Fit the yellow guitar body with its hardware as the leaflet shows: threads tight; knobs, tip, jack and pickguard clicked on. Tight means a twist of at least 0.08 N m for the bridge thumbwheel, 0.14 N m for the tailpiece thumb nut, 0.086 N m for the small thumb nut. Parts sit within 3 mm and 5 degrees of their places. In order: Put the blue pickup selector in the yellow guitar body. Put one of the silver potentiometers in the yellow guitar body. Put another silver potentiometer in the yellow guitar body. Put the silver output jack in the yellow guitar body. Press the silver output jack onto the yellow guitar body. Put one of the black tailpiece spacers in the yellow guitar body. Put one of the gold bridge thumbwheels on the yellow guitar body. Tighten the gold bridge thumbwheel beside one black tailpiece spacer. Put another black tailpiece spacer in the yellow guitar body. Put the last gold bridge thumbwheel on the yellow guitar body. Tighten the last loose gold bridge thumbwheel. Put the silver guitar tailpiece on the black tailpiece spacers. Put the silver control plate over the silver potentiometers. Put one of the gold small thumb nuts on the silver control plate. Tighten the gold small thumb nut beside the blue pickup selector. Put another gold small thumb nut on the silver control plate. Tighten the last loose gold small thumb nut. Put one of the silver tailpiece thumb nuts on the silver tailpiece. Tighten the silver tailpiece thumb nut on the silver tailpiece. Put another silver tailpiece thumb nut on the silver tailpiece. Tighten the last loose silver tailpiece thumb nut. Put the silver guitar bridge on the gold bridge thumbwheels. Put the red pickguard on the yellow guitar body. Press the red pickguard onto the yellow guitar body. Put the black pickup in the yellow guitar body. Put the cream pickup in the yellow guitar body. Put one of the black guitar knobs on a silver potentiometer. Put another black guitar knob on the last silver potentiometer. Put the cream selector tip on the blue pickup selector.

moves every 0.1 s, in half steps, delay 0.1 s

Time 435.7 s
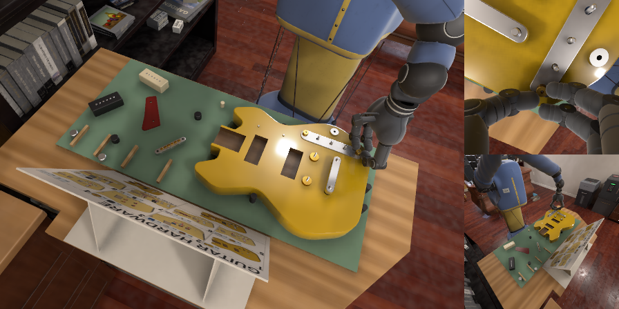C558 R595664356501600500504500600003t500486659i515514660m485507658e524527428

R499498497500596500500
R498498499502590501500e476538485
R497498501502558501500
R498498506500522500500
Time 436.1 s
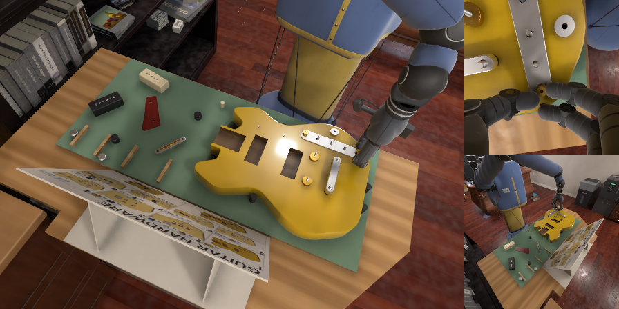C558 R594664354501600500565500576002t500485659i515514660m485506657e518535424

R500498506
hold
Rt500508494i500493497m500498499
Rt500513491i500489495m500495497
R500498506502500501500t500515490i500488494m500494497
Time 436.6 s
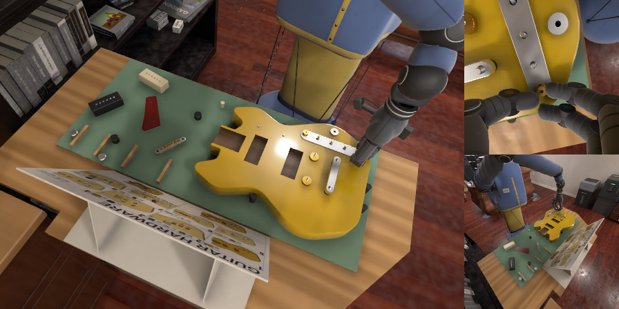C558 R594664354501600500568500573002t500486659i515514660m485506657e517536424

R500498506502502501500t500516490i500486494m500494498
R499498508501506503500
R497498508499518502500
R497498509500532500500i500486493
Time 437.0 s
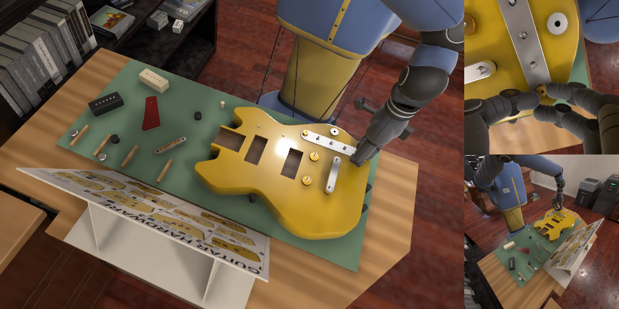C558 R594664354500600500570500572000t500486659i515514660m485500655e518536424

R495498509500542500500
R495500509502542501500
R497500509502532501500
R499500510500522500500
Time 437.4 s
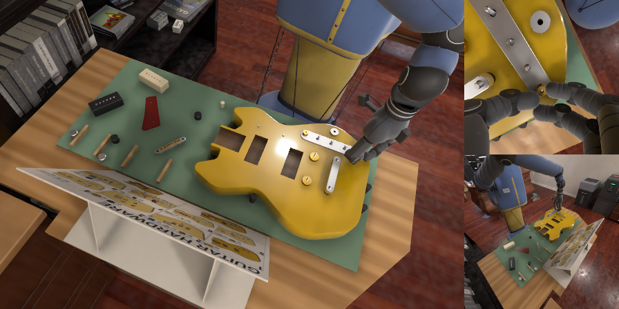C558 R593664354500600500586500551000t500486659i515514660m485500655e516539423

R499500510500516500500
R499500510500514500500e498504499
R499500510502514501500
R500500513502514501500
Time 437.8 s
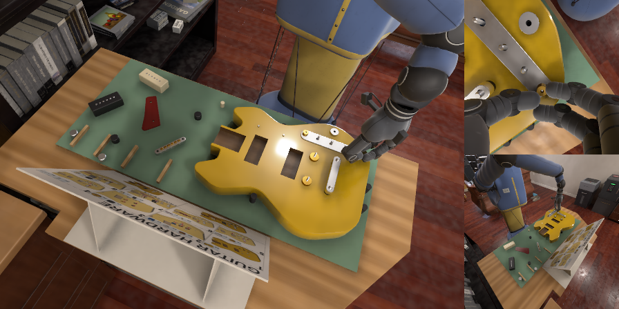C558 R593664353500600500592500539000t500487659i515514660m485500655e515541422

R500500513500514500500
R500500513500514500500
R500500513500514500500
R500500513502514501500
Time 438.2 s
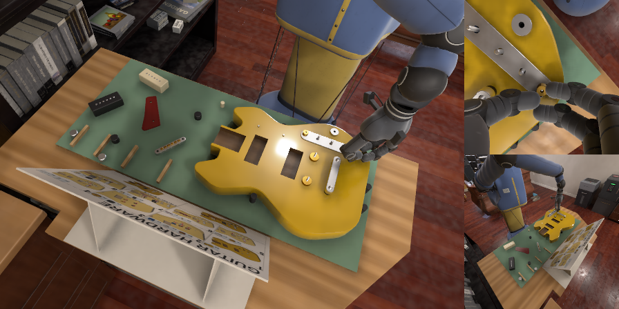C558 R593664353500600500596500529000t500487659i515514660m485500655e514542422

R500500513502514501500
R500500513500518500500
R500500511500526500500
R499500510500536500500
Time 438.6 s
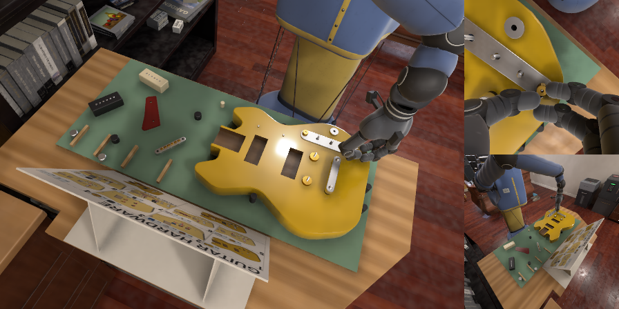C558 R593664354499600500598500518000t500487659i515514660m485500655e513543422

R499500508500542500500
R499500508500542500500
R501500509502528501500
hold
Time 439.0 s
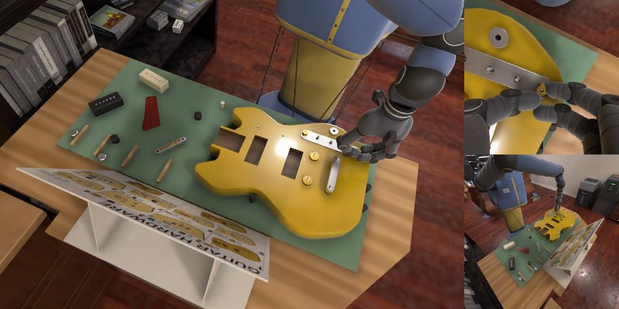C558 R592664354500600500600500490000t500487659i515514661m485500655e511547421

Rt500516490i500483492m500496498
hold
R501498503500500500500
hold
hold
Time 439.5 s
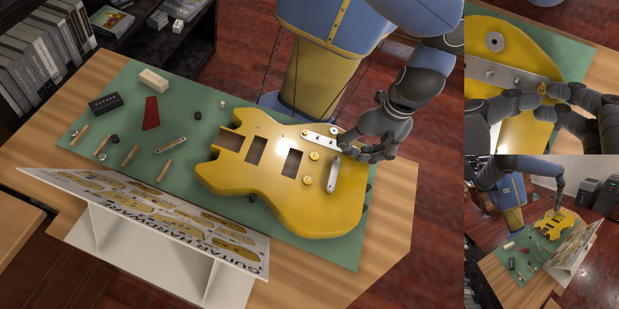C558 R592664354499600501599501485000t500488659i515514661m485500656e511547420

hold
R502498501
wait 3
Rm500495498
R502498505500498500500t500507495i500491496m500498499
R504500508t500499500i500499500m500501500
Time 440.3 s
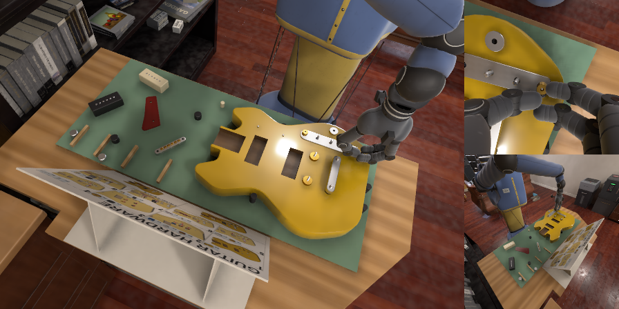C558 R592664354499600501599501485000t500489659i515514661m485500656e511547420

R506500508498496499500t500498500i500502500m500502500
R505498510499494497500t500497500i500503500m500503500
R504498512501488498500t500496500i500505500m500504500
R505498510500478500500t500493500i500506500m500512502
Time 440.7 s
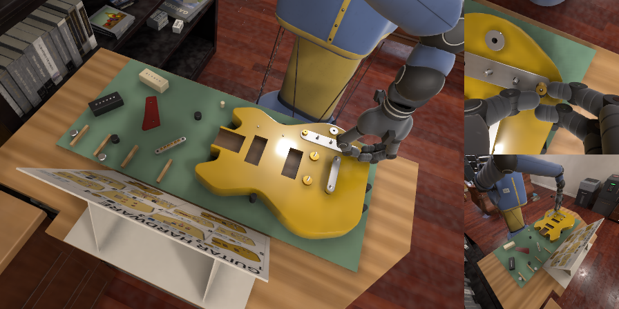C558 R592664354500600500599500489001t500485660i515516661m485503656e510547421

R506498506500452500500t500494499i500502499m500512503
R508498503500428500500t500496499i500499499m500510503
R506498502500416500500t500500499m500506502e520468509
R506498502500414500500
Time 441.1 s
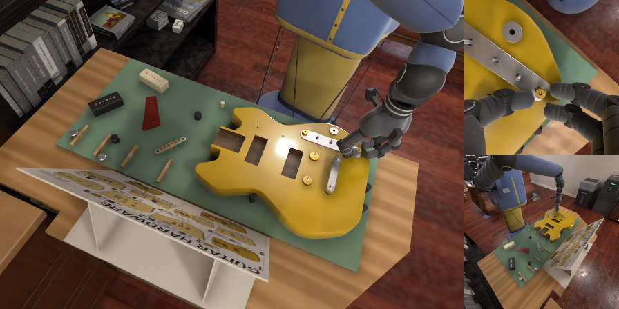C558 R593664355500600501596500529015t500479659i515519660m485515659e512544421

R505498504498416499500t500502500
R506500506498420499500i500499500
R502498505500450500500e513482507
hold
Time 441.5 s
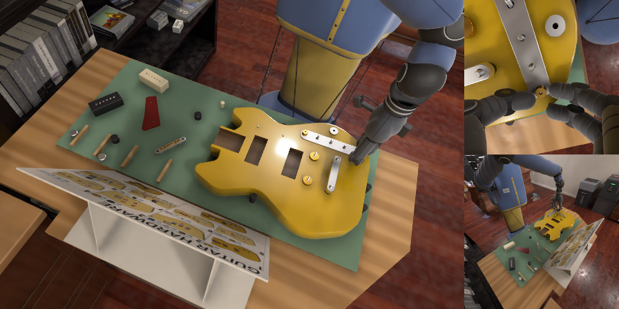C558 R594664356500600500564500577014t500481659i515518660m485517660e516538424

R502498501500498500500
hold
Rt500504500i500496500m500496501
Rt500505500i500495500
R502498501500502500500i500495500m500495500
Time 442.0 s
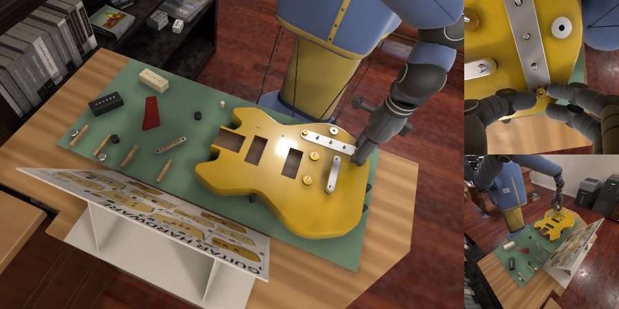C558 R594664356500600500562500579010t500483659i515516660m485515660e517536424

Rt500498500i500495500m500494500
R502498501500502500500i500500499m500495500
Rt500500499i500499499m500498500
R502500501499502502500t500507497i500494497m500497498
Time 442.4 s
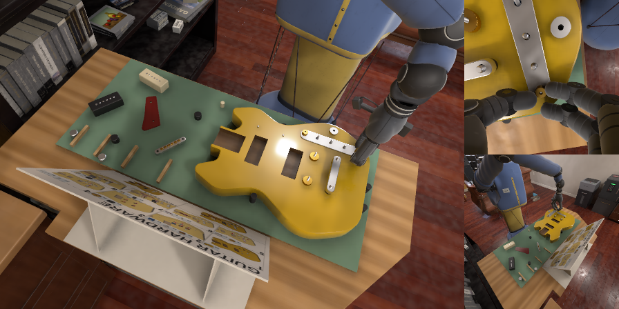C558 R594664356500600500563500578007t500482659i515514661m485509660e517536424

Rt500511494i500490495m500494495
R502498501500502500500t500508496i500492496m500496497
Rt500509495i500491496m500497498
R502498501500506500500
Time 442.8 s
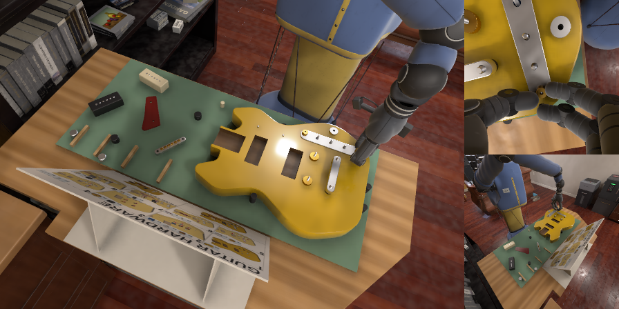C558 R594664356500600500564500577002t500485658i515514660m485505657e517536424

R502498501500518500500t500506497i500493497m500501501
R500500500500532500500i500492496
R500500500500538500500t500507495i500491495m500501500
R500500500499538502500t500509495i500490495m500499499
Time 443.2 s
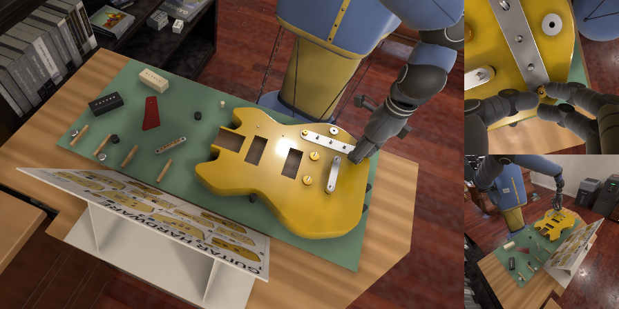C558 R594664355500600500575500566002t500485659i515514661m485505657e516538423

R502500501499524502500t500510493i500489494m500497498
R501500503t500512493i500488494m500496498
Rt500513492i500486493m500496498
Rt500514491i500486492m500497498
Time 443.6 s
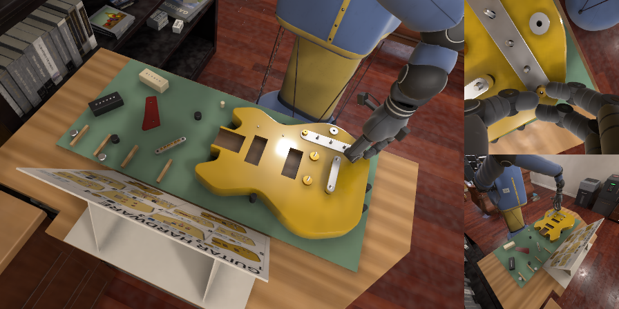C558 R593664355499600500583500555000t500485658i515514661m485502655e515540422

Rt500510493i500489494m500499499
Rt500504498i500496498m500501500
R501498503t500499500i500501500m500502501
Rt500497500i500502500m500504501
Rt500496500i500504500m500505501
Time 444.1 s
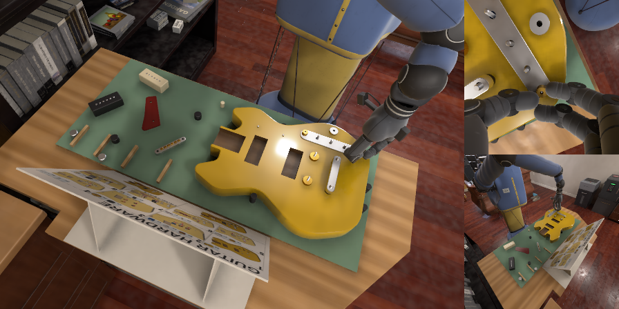C558 R593664355499600500583500555001t500485659i515514661m485502655e515540423

Rt500495500i500505500m500505501
R502496501t500494500i500506500m500514503
R502492501t500496500m500513503
R502488501i500502500m500511503
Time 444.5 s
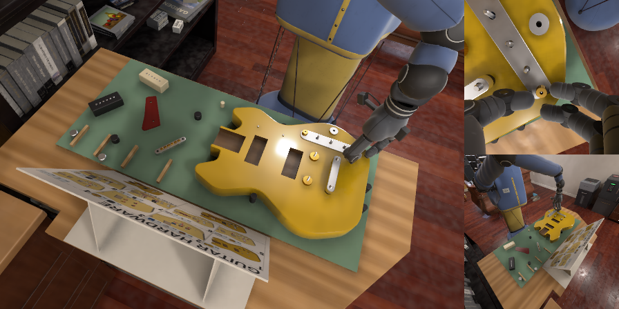C558 R593664355499600500584500555016t500478659i515520661m485512657e515540423

R501484503i500500499e498492506
R499480502m500503501e497488508
R489466500e491482514
R473454499e482476521
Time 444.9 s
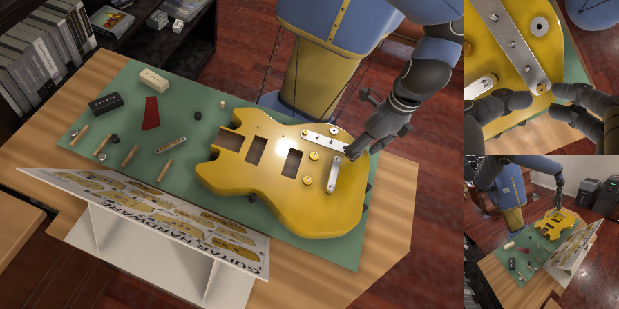C558 R593660355499600500583500555021t500477659i515521660m485520659e515538424

R436460501e455478531
R400474501e432484537
R379490500501500498500e421494538
R375496499e420498540
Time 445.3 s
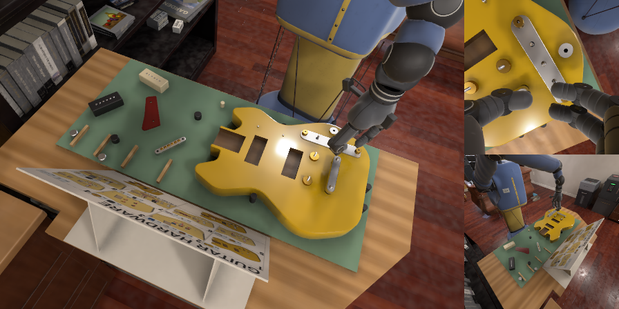C558 R577653355500600500584500555021t500477659i515521660m485520660e507533430

R377498499500498500500e427500538
R379498500e434500538
R377498499e440500538
R378498497
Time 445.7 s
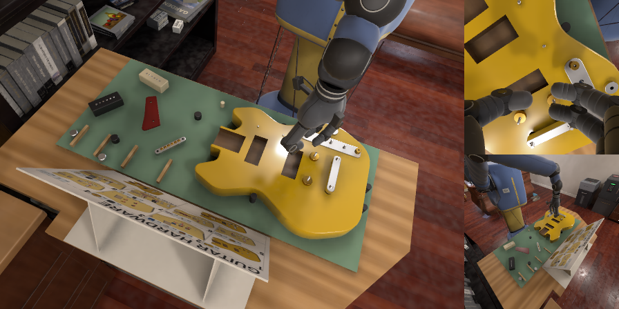C558 R551654355501600500583499556021t500477659i515521660m485520660e491532439

R378498497
R380498498499498502500
R377498499e456502533
R377498499e461502533
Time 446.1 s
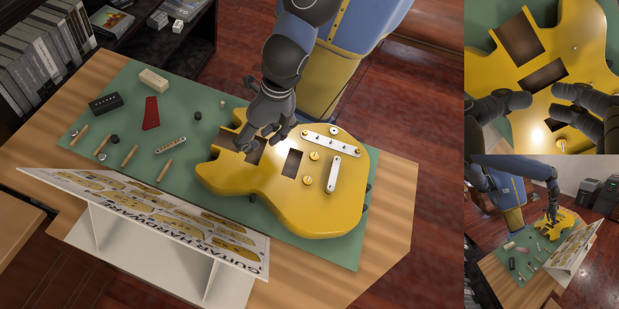C558 R524654354501600500582500557021t500477659i515521660m485520660e478533448

R377498499e462506529
R380498498e465508526
R376498497499498502500e469508523
R377498499
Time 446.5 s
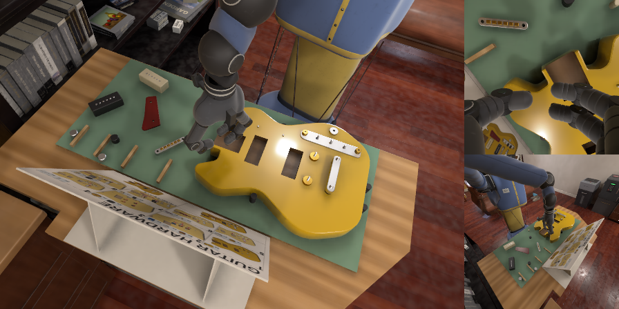C558 R498654353501600500582499557021t500477659i515521660m485520660e469533455

R377498499
R378496497e468528512
R378498497501498503500e466540505
R378498497e474534501
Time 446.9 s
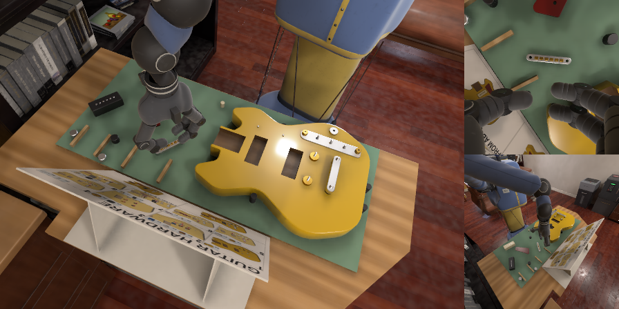C558 R471654353501600500582499558021t500477659i515521660m485520660e463536460

R380500498e484526498
R380498498499500502500e491522495
R382506499e487536489
R388520499e478556484
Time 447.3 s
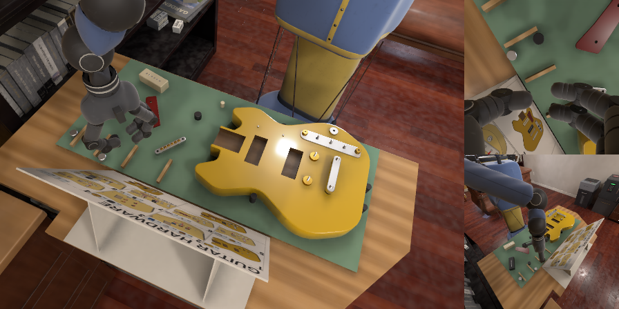C558 R445654352502600500581499558021t500477659i515521660m485520660e458541461

R420554499
R456578499499498502500
R485572501
R500546500
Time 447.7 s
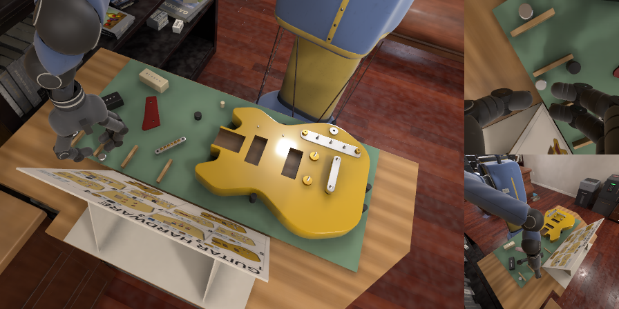C558 R430667352502600500581498559021t500477659i515521660m485520660e454552458

R506520502
hold
hold
hold
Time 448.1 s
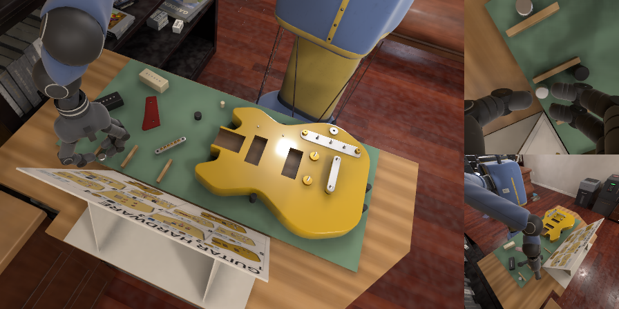C558 R430671352501600500581499559021t500477659i515521660m485520660e452556458

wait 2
R504496499
hold
R504496499
hold
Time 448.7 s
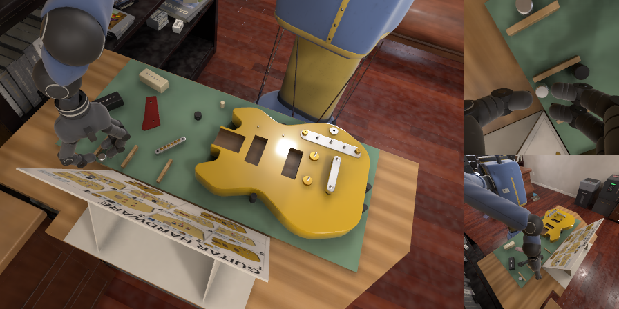C558 R430671352501600500581499559021t500477659i515521660m485520660e452556458

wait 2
R507506498501500503500
R510516497e499528485
R508520496e494536487
R502518501e490536492
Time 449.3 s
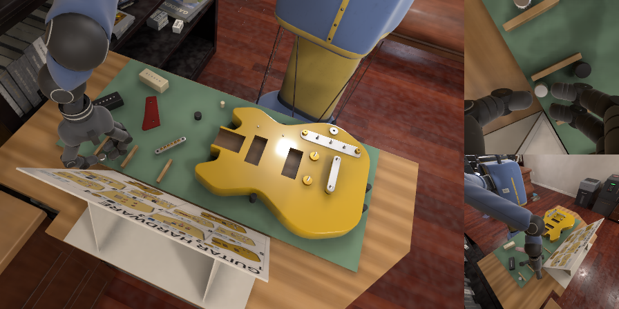C558 R431673351500600500581500559021t500477659i515521660m485520660e452557457

R504510501
hold
hold
hold
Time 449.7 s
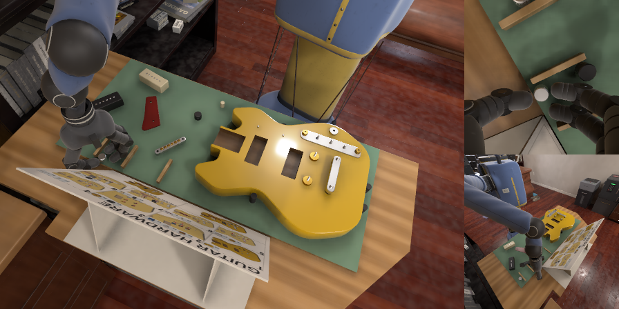C558 R431676351500600500581500559021t500477659i515521660m485520660e450561457

R502498501t500505500i500496500m500497500
Rt500506500i500495500m500496500
Rm500496500
Rt500499500i500499500m500496500
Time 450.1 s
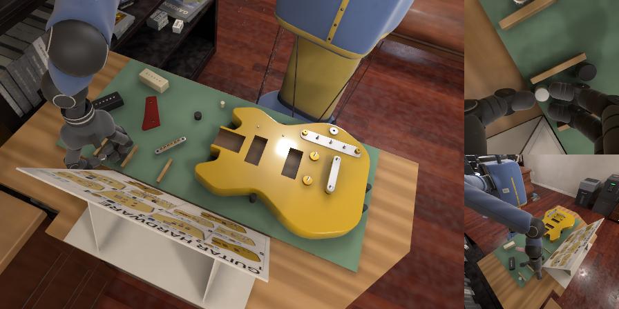C558 R431676351500600500581500559014t500481659i515518660m485518660e450561457

Ri500501500m500496501
Rm500496501
Rt500499500m500495500
Rm500495500
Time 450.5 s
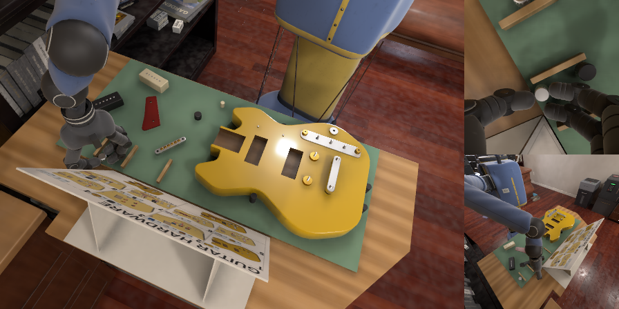C558 R431676351500600500581500559013t500480659i515518660m485513660e450561457

Rm500495500
Rt500503499i500498499m500499499
R502494501t500505498i500496498m500499498
R502490501t500506500i500495500m500498500
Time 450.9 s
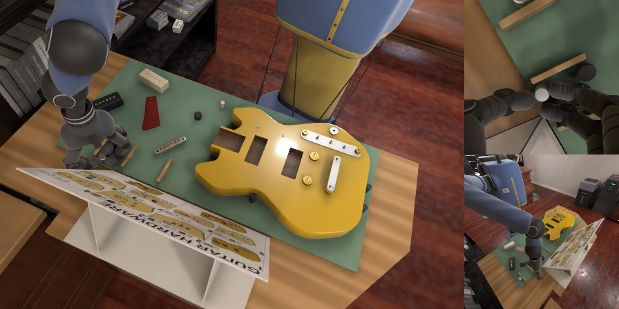C558 R431676351500600500581500559010t500481658i515518660m485509660e450561457

R502484501t500501500i500499500m500499500
R504478501t500502499i500498499m500498500
R504474501t500504497i500495497m500497498
R504474501t500505497
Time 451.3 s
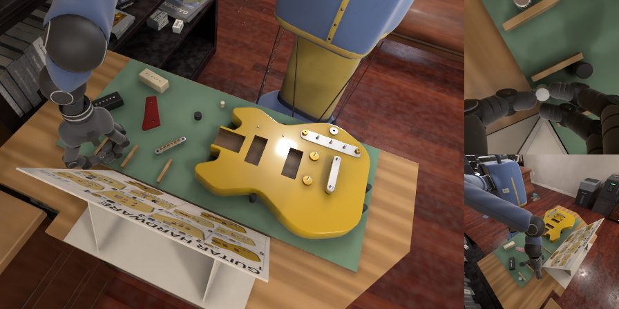C558 R431673351500600500581500559007t500483658i515518660m485507659e451559457

R502482501t500506497i500494497m500496498
R503490499t500505498
Ri500493497m500498500
Rt500505498
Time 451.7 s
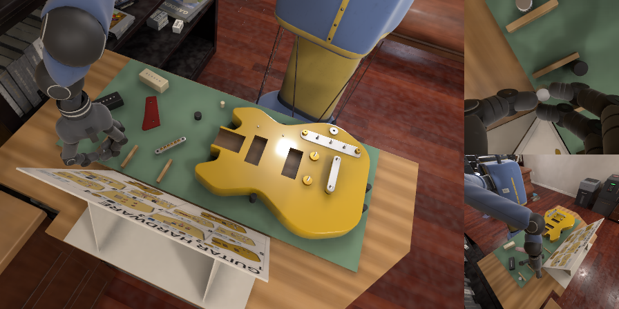C558 R431670351500600500581500559004t500484658i515518660m485503657e451558458

R502492501m500499500
R504468501500498500500
R510440501500492500500
R536418500500468500500
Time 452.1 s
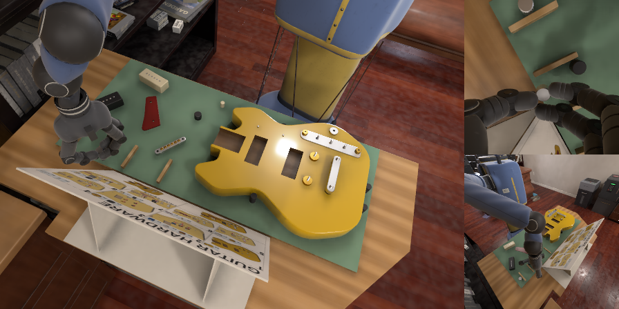C558 R431667351500600500580500560003t500484658i515518660m485502657e452557458

R568416500500440500500
R599438501502426501500
R618470501502424501500e537450496
R625492500502424501500
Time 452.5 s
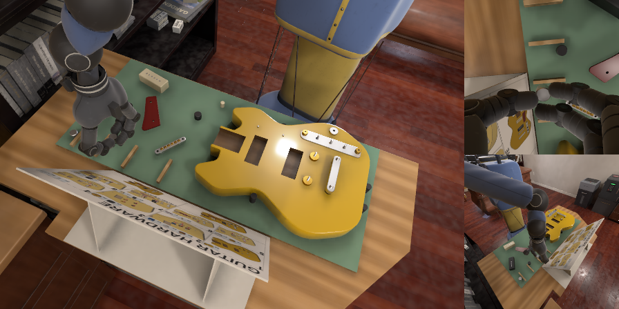C558 R447653351499600500547500588003t500484658i515518660m485502657e457544460

R627496500501424498500t500506497i500491496m500499500
R629498501501424498500
R631496502501424498500e521494482
R632496500501424498500
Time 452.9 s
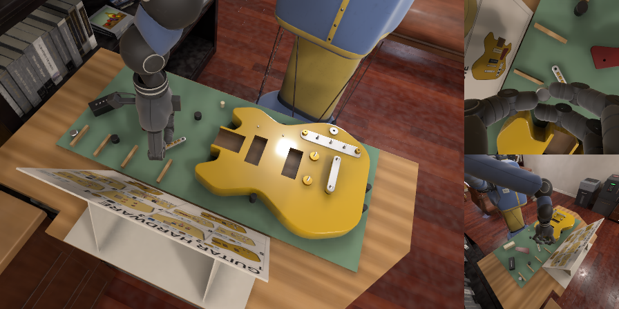C558 R473652351499600500493500600003t500484658i515518660m485501657e465535459

R630498499501424498500
R632498500501424498500
R632496500501424498500
R629498501501424498500
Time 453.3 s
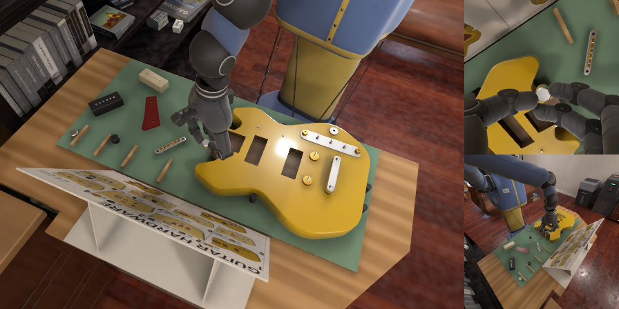C558 R497652351499600500447499585003t500484658i515518660m485501657e472531454

R627498500500424500500
R629498501501424498500
R629498501501424498500e573474466
R629498501501424498500
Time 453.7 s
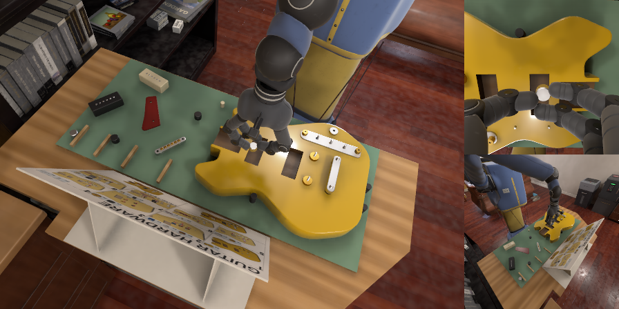C558 R527653351499600500407499537003t500484658i515518660m485501657e486525448

R630496499500424500500
R629498501500426500500
R627498500501426498500
R621502500501428498500
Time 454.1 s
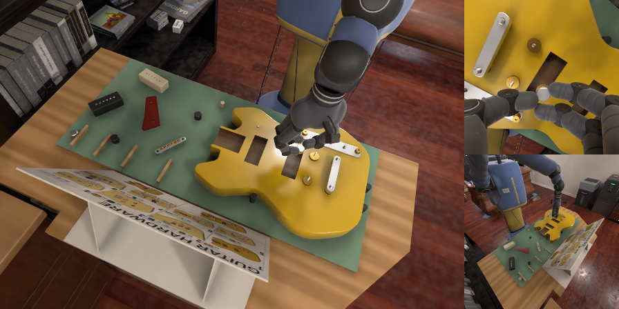C558 R554653351499600500402499481003t500484658i515518660m485501657e504519442

R608504500501436498500
R580510501501454498500
R547514500501470498500
R521510501
